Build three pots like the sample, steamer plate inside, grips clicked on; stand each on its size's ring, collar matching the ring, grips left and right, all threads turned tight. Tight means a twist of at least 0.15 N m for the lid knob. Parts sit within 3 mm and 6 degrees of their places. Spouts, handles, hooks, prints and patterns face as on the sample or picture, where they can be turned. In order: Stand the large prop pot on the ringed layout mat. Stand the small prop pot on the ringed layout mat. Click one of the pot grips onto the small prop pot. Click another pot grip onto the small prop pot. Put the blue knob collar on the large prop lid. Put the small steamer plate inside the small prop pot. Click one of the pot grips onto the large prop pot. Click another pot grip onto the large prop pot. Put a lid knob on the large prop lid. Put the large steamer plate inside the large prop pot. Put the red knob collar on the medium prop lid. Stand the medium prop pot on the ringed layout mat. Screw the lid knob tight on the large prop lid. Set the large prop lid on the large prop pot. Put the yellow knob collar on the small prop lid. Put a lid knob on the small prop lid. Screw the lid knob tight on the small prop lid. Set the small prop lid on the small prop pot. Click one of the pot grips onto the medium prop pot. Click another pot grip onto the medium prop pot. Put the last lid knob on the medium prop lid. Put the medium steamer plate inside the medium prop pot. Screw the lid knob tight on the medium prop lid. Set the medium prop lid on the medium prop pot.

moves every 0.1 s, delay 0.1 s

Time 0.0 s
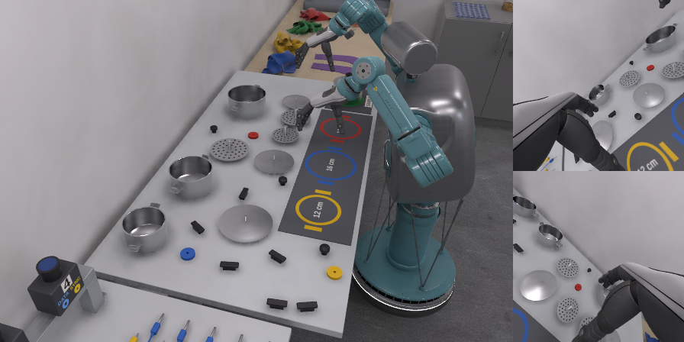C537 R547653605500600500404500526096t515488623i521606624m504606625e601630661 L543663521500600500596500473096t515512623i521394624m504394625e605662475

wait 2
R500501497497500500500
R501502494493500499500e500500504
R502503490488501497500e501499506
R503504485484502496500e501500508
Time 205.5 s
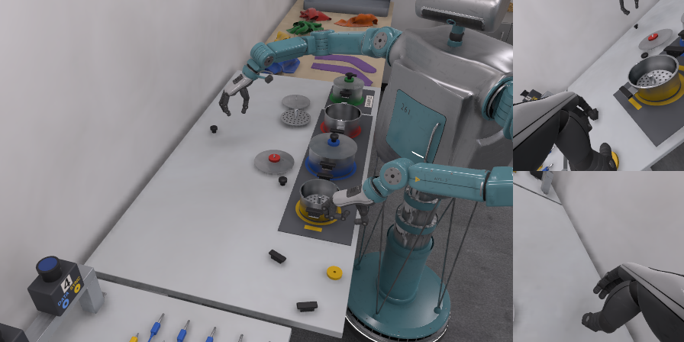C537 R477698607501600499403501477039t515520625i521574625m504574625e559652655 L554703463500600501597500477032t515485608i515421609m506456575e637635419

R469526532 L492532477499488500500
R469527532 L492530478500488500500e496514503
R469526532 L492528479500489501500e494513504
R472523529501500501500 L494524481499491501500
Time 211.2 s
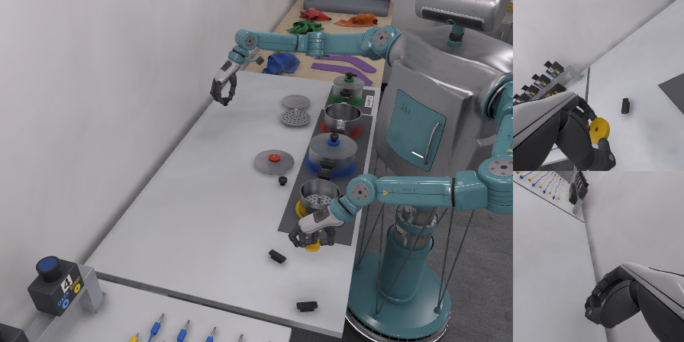C537 R469689615500600500418500443021t515530624i522566625m504566625e555652651 L532707448500600500600500509022t517479606i517428607m506456567e623639426

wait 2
B496495495
B489487486
B480478477
B472469469
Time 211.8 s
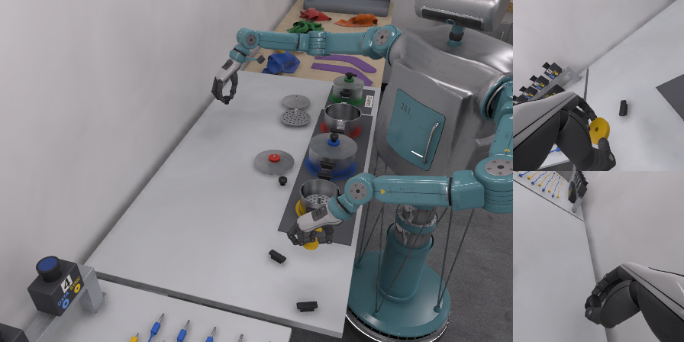C537 R470689620500600500417500445021t515530624i522566625m504566625e557652655 L531708452500600501600500507022t517479606i517428607m506456567e621639429

R501500502 B465463462
B461458456
B457455452
B456453451
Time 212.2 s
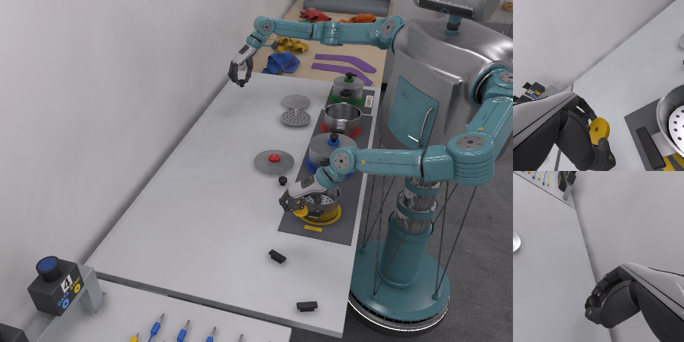C537 R486689659500600500411500454021t515530624i522566625m504566625e575652684 L527708486500600500600500496022t517479606i517428607m506456567e614639452

B456453451
B458456453
B462460457
B468465463
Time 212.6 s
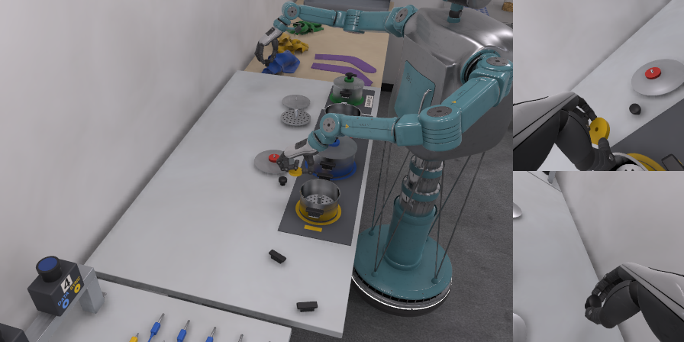C537 R512689709500600500405500468021t515530624i522566625m504566625e605652720 L528707530500600500598500481022t517479606i517428607m506456567e608639484

B475472471
B482480479
B490489488
B496495495
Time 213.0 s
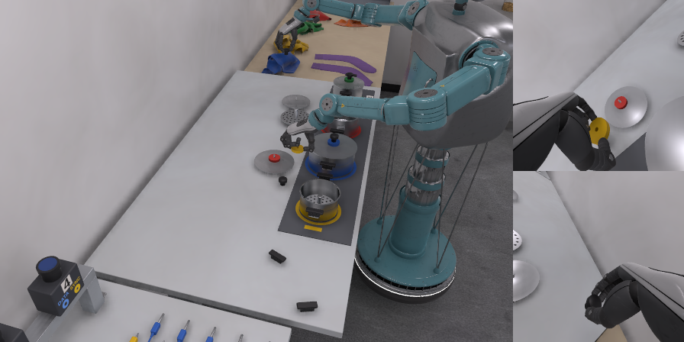C537 R533689737500600499403500477021t515530624i522566625m504566625e626652739 L531707558500600500596500472022t517479606i517428607m506456567e607639505

B497491493
B493480484
B488468473
B484458465
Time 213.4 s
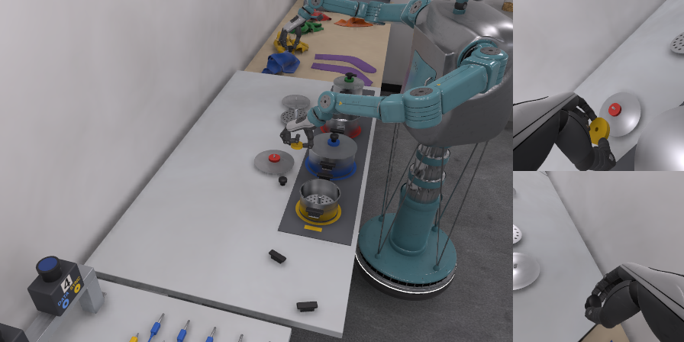C537 R538688744500600500402500480021t515530624i522566625m504566625e631652745 L531708566500600501595500469022t517479606i517428607m506456567e606639511

Ri499487496 B480450458
B478444454
B476441451
B476440450
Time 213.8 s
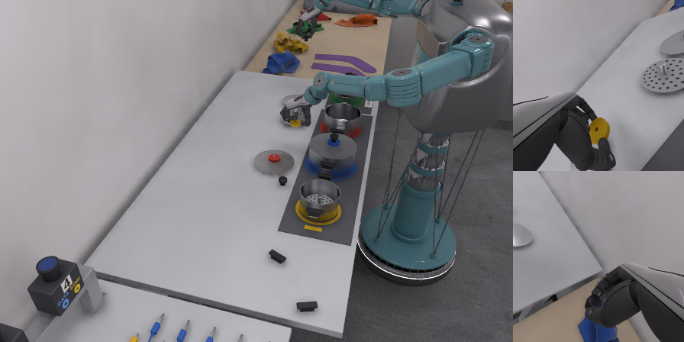C537 R561689782500600500400500492021t515530624i522566625m504566625e654652771 L533708605500600500591500458022t517479606i517428607m506456567e601639542

B476442450
B478445453
B480450458
B483458464
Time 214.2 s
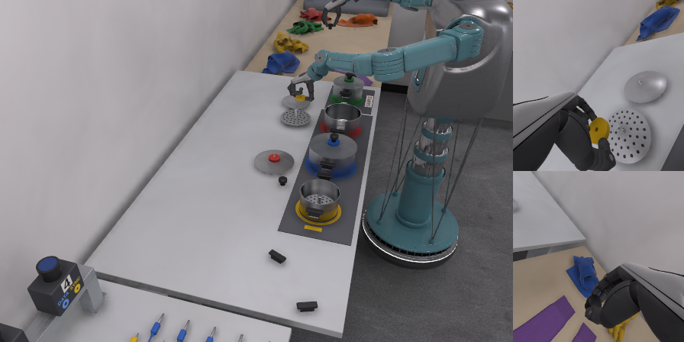C537 R597689823500600500400500507021t515530624i521566625m504566625e686652798 L543707653500600500583500445022t517479606i517428607m506456567e599639579

B487467472
B492477481
B496489490
hold
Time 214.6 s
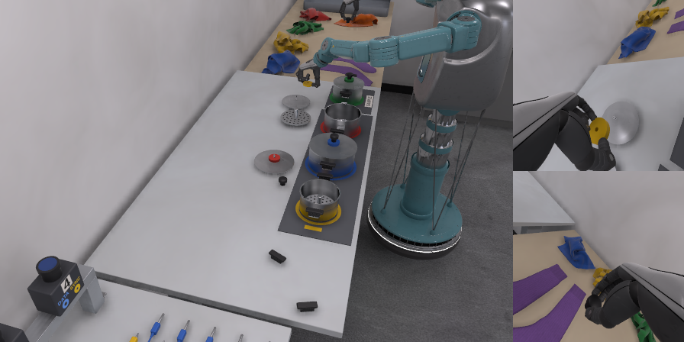C537 R621689845500600500401500516021t515530624i521566625m504566625e708652812 L552707680500600500578500438022t517479606i517428607m506456567e601639602

hold
hold
hold
hold
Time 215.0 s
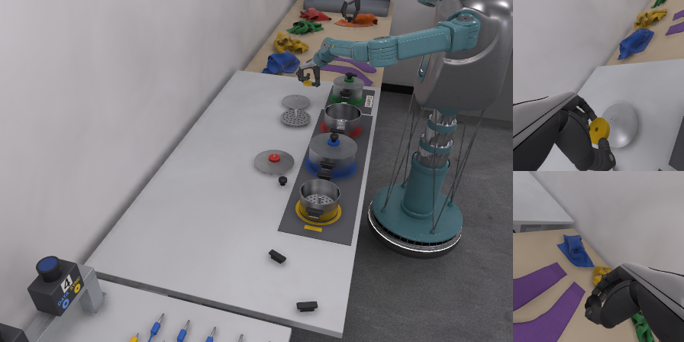C537 R621689845500600500401500516021t515530624i521566625m504566625e709652812 L551708681500600500578500437022t517479606i517428607m506456567e601639602

hold
hold
hold
R500500499t503517495
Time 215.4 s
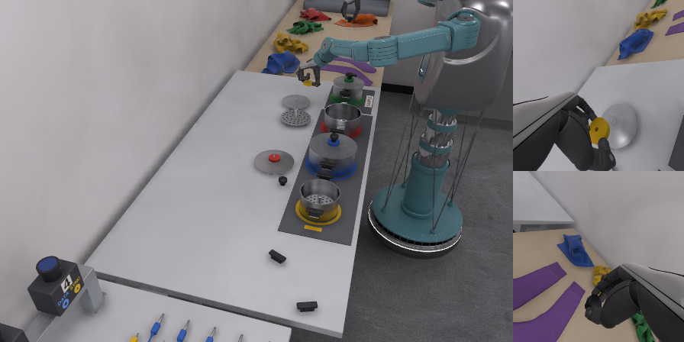C537 R622689845500600500401500516021t515530624i521566625m504566625e709652812 L552707681500600500578500437022t517479606i517428607m506456567e601639603

R500500494500497500500 L499501500
R500500488500494500500 L498501501
R500500478500489500500 L497503502
R500500468500484500500 L496504503
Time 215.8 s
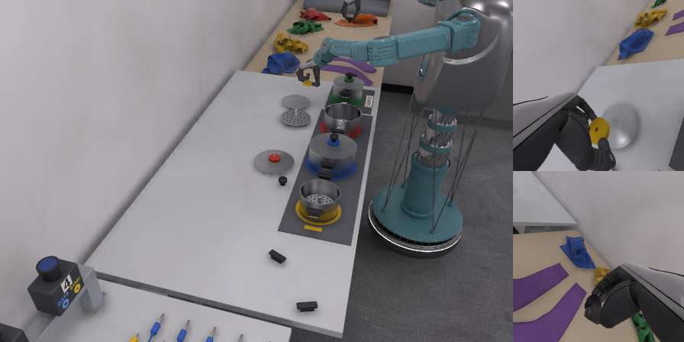C537 R622689843500600500401500512021t516530624i521566625m504566625e709652812 L551708681500600500578500437022t517479606i517428607m506456567e601639603

R500499463500481500500 L495506504500499500500
R500499461500481500500 L493507506
R500500460499480500500 L491509507500499500500
R500500460499480500500 L489510508
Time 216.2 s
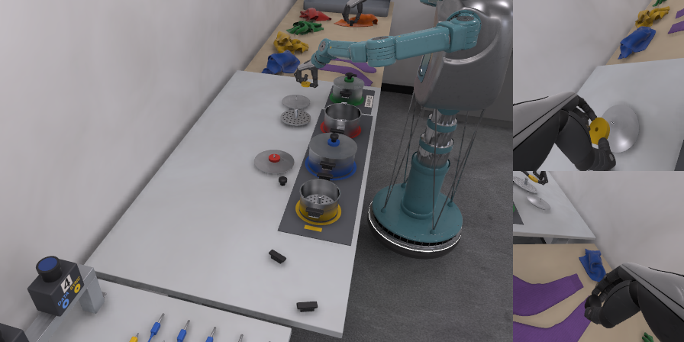C537 R622688828500600501401500487021t517530624i521566625m504565625e712652812 L549710683500600500578500438022t517479606i517428607m506456567e601641606

R500500461499480500500 L488511509500499501500
R500500461500481500500 L487512510
R500499461500481500500 L488512509500498500500
R500499461499480500500 L488511508
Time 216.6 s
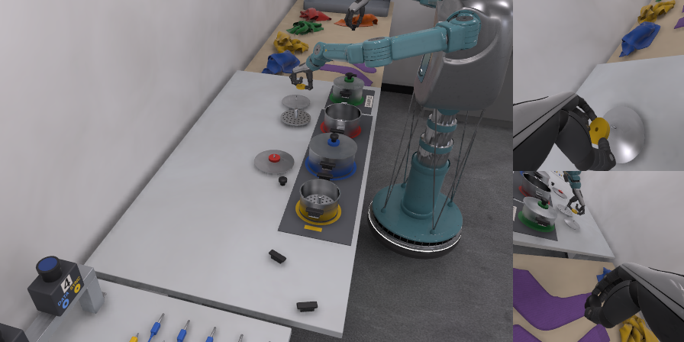C537 R622688812500600500409500459021t517530624i521566625m504565625e711654812 L544715687500600500579500439022t517479606i517428607m506456567e600644613

R500499461499480500500 L490509507
R499500461500481500500 L492508506
R500500461500481499500 L494506505500499501500
R500499464500482500500t501518495i499487496 L495505504t499498500
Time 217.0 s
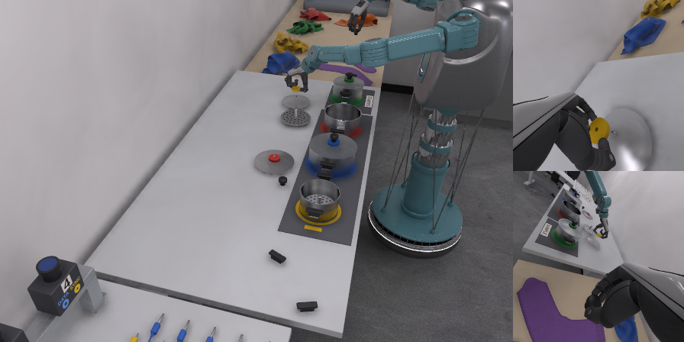C537 R622688795500600500424500435021t517530624i521566625m504565625e707658810 L540719690500600500580500440022t517479606i517428607m506456567e600647620

R500499473499486500500 L496503503
R500500483499491500500 L497502501
R500500492 L499501501
R500500497
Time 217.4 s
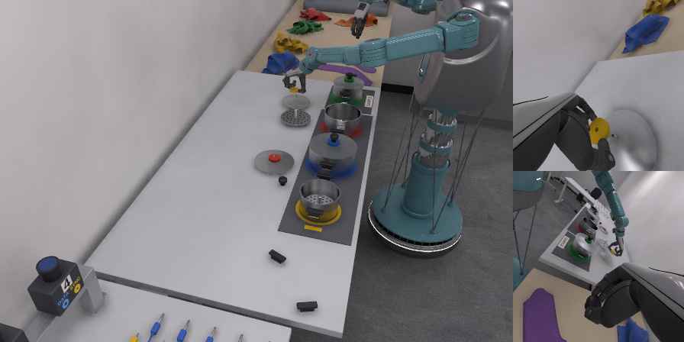C537 R621688783500600500439500421021t516530625i521566625m504565625e701661809 L538720691500600500580500441022t516479607i517428607m506456567e600648622

hold
hold
L503503500
L505506501
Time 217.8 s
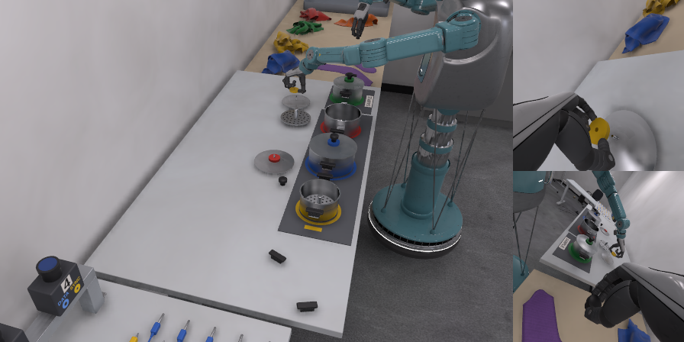C537 R621688782500600500440500420021t516530625i521566625m504565625e701661809 L538720691499600500580500441022t516479607i517428607m506456567e600648623

L506508501
L506508502
L504509501
L502510500
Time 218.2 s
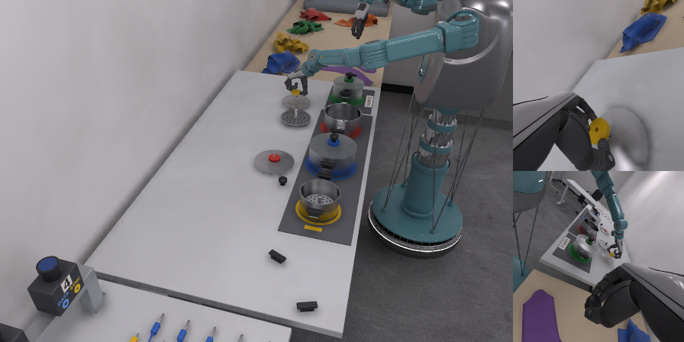C537 R621688782500600500440500420021t516530625i521566625m504565625e701661809 L541724692500600500580500441022t516479607i517428607m506456567e600650622

L500511500
L500512500e501504506
L500513500e501504506
L500512500
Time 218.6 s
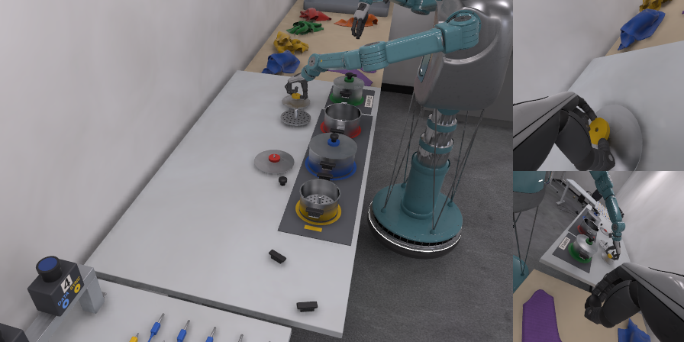C537 R621688783500600500440500420021t516530625i521566625m504565625e701661809 L541729692500600500580500441022t516479607i517428607m506456567e601652624

L500508500
hold
hold
Rt500518494 L500501500i500502500
Lt500499500i500501500
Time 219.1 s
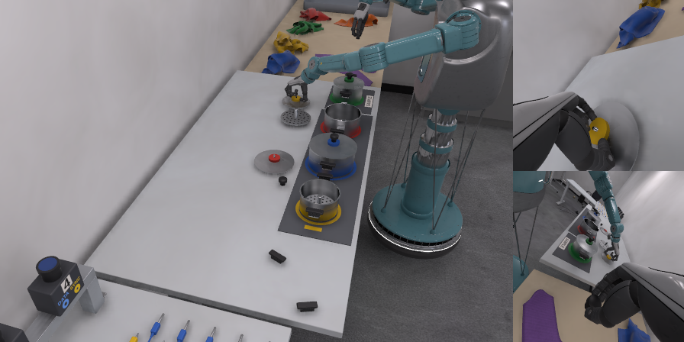C537 R622688782500600500440500420021t516530625i521566625m504565625e701661809 L541731692500600500580500441022t516479607i517428607m506456567e601654625

Lt500501500i500499500
Lt500502500
Lt500502500i500498500
Lt499503500i500497500
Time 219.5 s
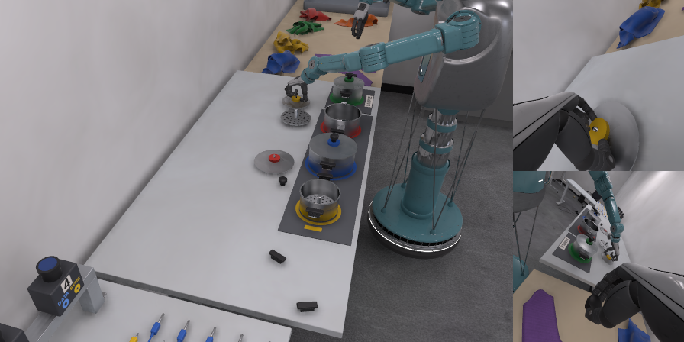C537 R621688782500600500440500420021t515530624i521566625m504566625e701661809 L541731692499600500580500441023t516480607i517427607m506456567e601654625

Lt499504501i499496500
Lt499504501i499496500
Lt499504501i500498500
hold
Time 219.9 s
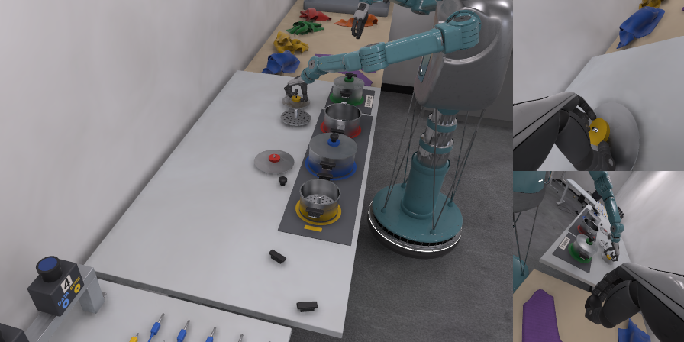C537 R622688783500600500440500420021t515530624i521566625m504566625e701661809 L541731692500600500580500441028t515483607i516423607m506456567e601654625

hold
Lt501502500
hold
Lt501501500
Rt502518495
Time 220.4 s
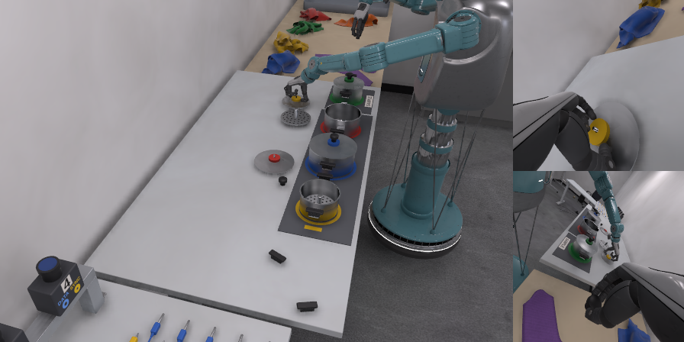C537 R622688782500600500440500420021t515530624i521566625m504566625e701661809 L541731692500600500580500441031t515485607i516423607m506456567e601653625

R500500501 L500500500t501500500
R501499504500499500500 L500496500
R502498510500498500500 L500489500t501499499
R504496519500497500500 L500476500m500500503
R506494527500496500500 L500465500m500500505
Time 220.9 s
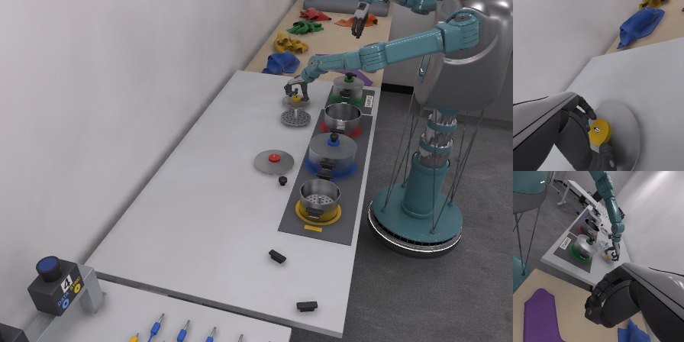C537 R622688784500600500441500419021t515530625i521566625m504566625e701660809 L541729692500600500580500441031t515485607i516423607m506456567e601652624

R507493531500496500500 L499460500t500499500m500500505
R507493530500496500500 L500462501m500500504
R505494523501497500500 L500472500e497482495
R503497515501498499500 L500482500m500500502
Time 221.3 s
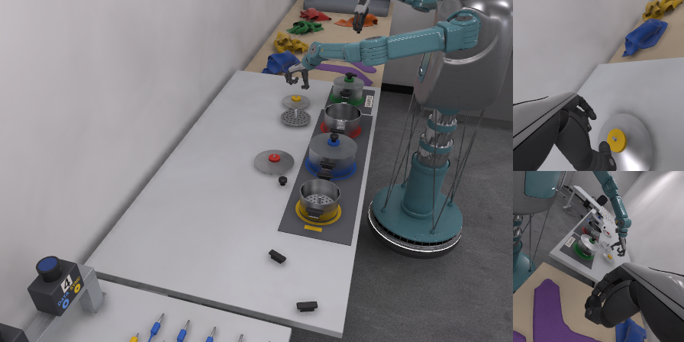C537 R625685796500600499445499416021t515530625i521566625m504566625e702658810 L541714692499600500581501441029t516483607i516423607m506456572e599645619

R501499507 L500492500
L500497500
L500500500
hold
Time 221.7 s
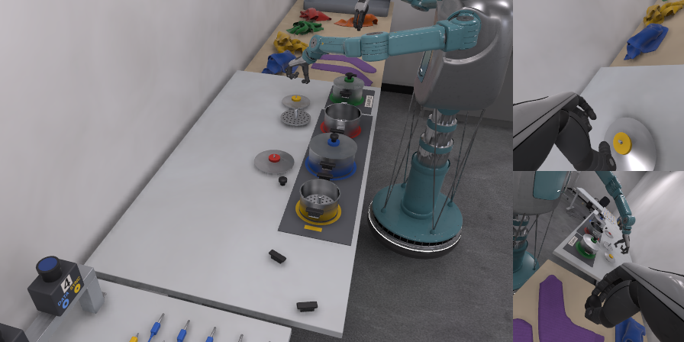C537 R625684800500600500447500415021t515530625i521566625m504566625e701657810 L541709692499600500581500441029t516483607i516423607m506456574e599641618

B500501501
B501505505
B504514512
Rt503518494i499487496m500495499 B506525522
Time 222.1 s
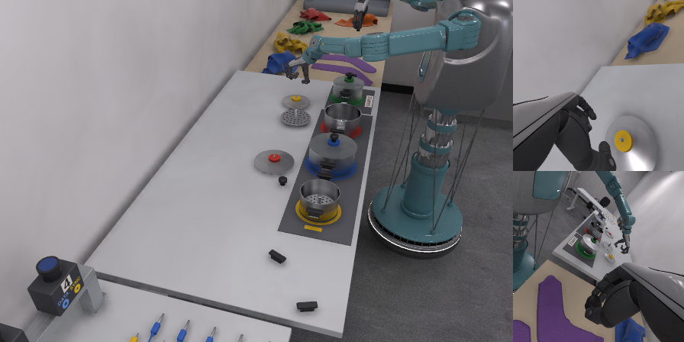C537 R624684799500600500448500415021t515530625i521566625m504566625e700657810 L540709689499600500581500441029t516483607i516423607m506456574e599641617

R499499497500500500500 B508535531
B510544539
B511552545
B512558550
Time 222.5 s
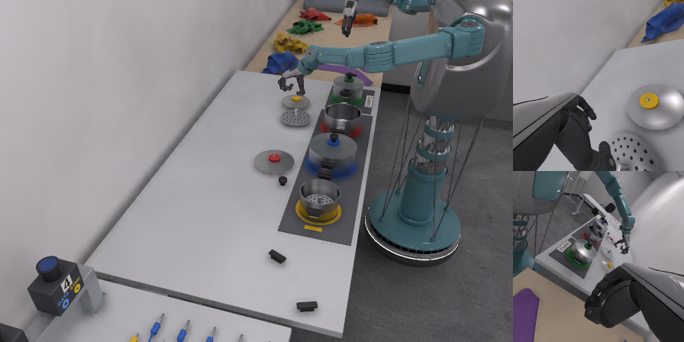C537 R604684775500600500457500410021t516530624i521566625m504566626e682656796 L532709658499600500587500450029t516483607i516423607m506456574e597641596

B513562554
B513564557
B513565558
B513565558
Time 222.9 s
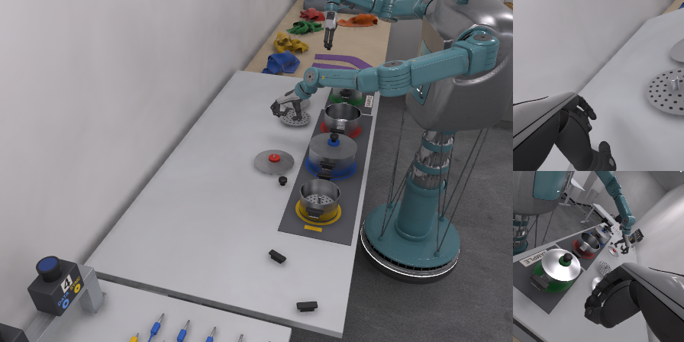C537 R576684732500600500472500404021t516530624i521566625m504566626e650657767 L525709605500600500594500465029t516483607i516423607m506456574e600641555

B513563556
B512559552
B511553547
B510546541
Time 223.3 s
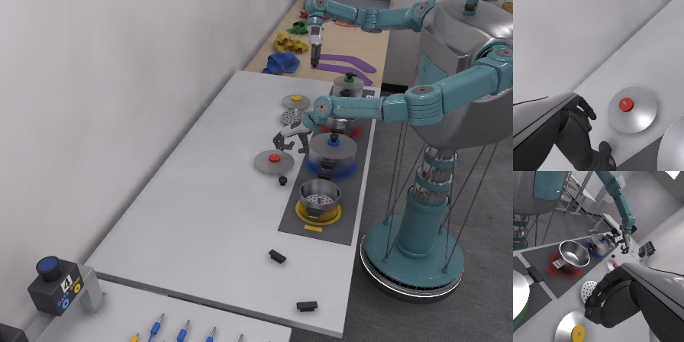C537 R557684686501600500488500401021t516530624i521566625m504566626e623657732 L527709551500600500598500481029t516483607i516423607m506456574e609641514

B509538534
B507528525
B504518516
B502508508
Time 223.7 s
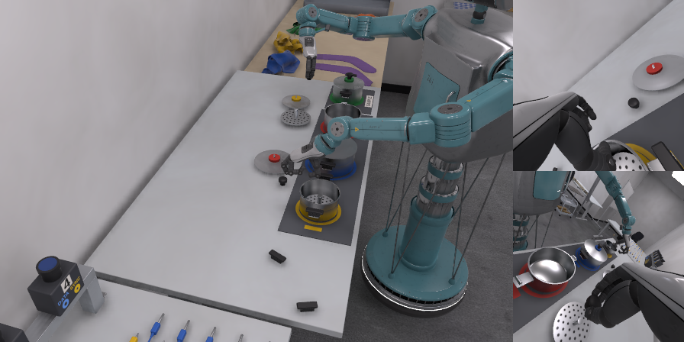C537 R549684658500600500498500400021t516530624i521566625m504566626e610656707 L532709521500600500600500490029t516483607i516423607m506456574e619641490

hold
Rt501517495m500495498
hold
hold
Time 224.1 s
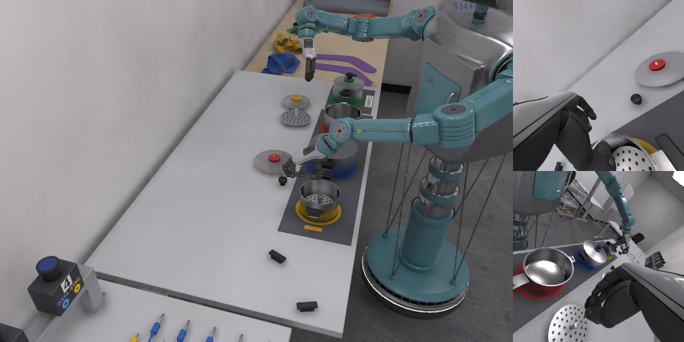C537 R549684657500600500499500400021t516530625i521566625m504565625e608656704 L532709520500600500600500491029t516483607i516423607m506456574e620641487

hold
Re500496502
Re501490505
Re501488506
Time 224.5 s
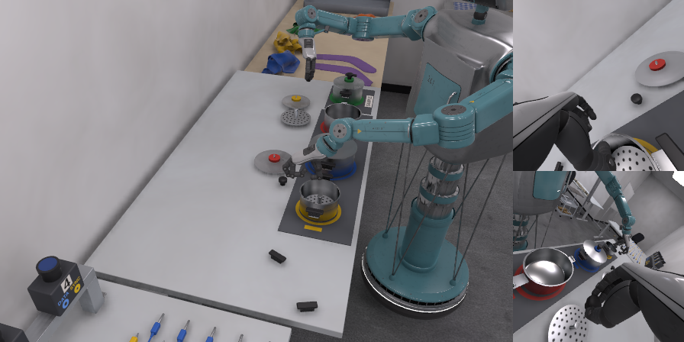C537 R549684656500600500499500400021t516530625i521566625m504565625e608656705 L532709520500600500600500491029t516483607i516423607m506456574e620641487

hold
hold
hold
R499502503 L505499498500502500500
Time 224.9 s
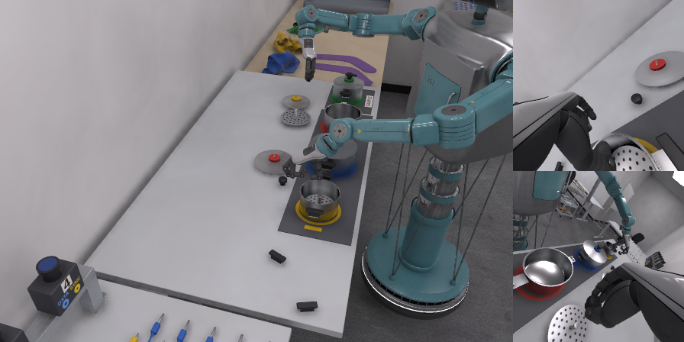C537 R549684656500600500499500400021t516530625i521566625m504565625e609653706 L532709520500600500600500491029t516483607i516423607m506456574e620641487

R499505506 L512497495500505500500
R498509510500499500500 L522494490500510500500
R496512515 L532492485500514500500
R494517521500499500500 L539491482500517500500
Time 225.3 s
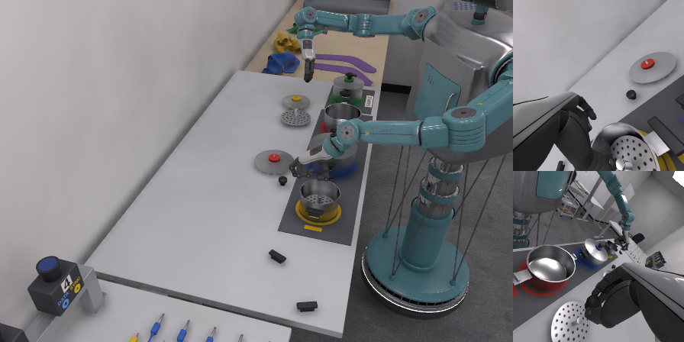C537 R548687660500600500499500400021t516530625i521566625m504565625e609653706 L539707517499600499598501481029t516483607i516423607m506456574e624640482

R493521526500498500500 L543490481500519499500
R492524529 L544489480501520499500
R492525530501498500500 L544489480501520499500e539492474
R492526530501498500500 L544489480500520499500
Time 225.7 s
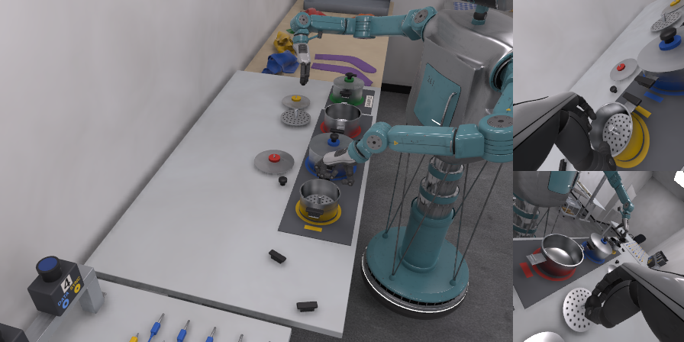C537 R545696671500600499501499400021t516530625i521566625m504565625e610655706 L557703509499600500589501455029t516483607i516423607m506456574e639638468

R491525530501498501500 L545489480500520499500
R491524529501498501500 L545490479500520499500
R492522527t500517495 L544490480500519499500
R494520523501499500500 L541491481501518499500
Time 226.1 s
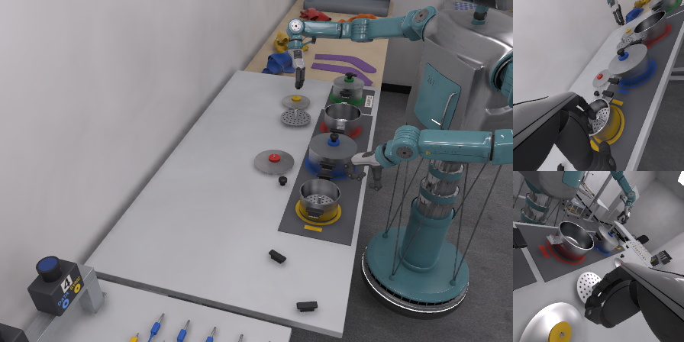C537 R541706683500600500505500400021t516530625i521566625m504565625e607657703 L575698500499600499573500432029t516483607i516423607m506456574e656636460

R495516519501499500500 L537492483501517499500
R496510512500499500500 L527494488500513499500
R497506508 L517496492500508499500
L508498496
